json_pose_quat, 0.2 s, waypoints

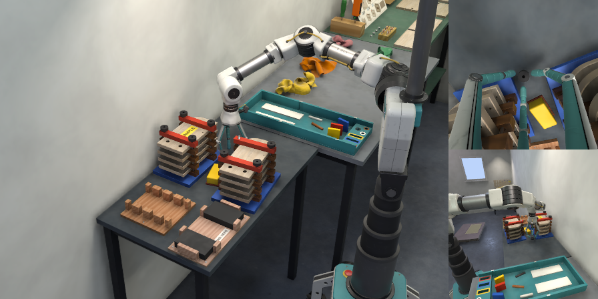R 633 -204 44, 0 -1 -100, -38 92 -1, 41, tips 0 -27 199, 23 13 199, -23 13 199. Base. Camera 227 1748 1437, 18 -80 -57, -98 -22 0
{"arm": {"position": [0.633, -0.204, 0.044], "rotation": [0.001, -0.196, 0.981, -0.003], "gripper": 0.041, "thumb": [0.000, -0.027, 0.199], "index": [0.023, 0.013, 0.199], "middle": [-0.023, 0.013, 0.199]}, "base": [0.000, 0.000, 0.000]}

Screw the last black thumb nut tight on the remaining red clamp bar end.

{"arm": {"position": [0.634, -0.202, 0.036], "rotation": [0.001, -0.201, 0.980, -0.002], "index": [0.024, 0.014, 0.199], "middle": [-0.024, 0.013, 0.199]}}
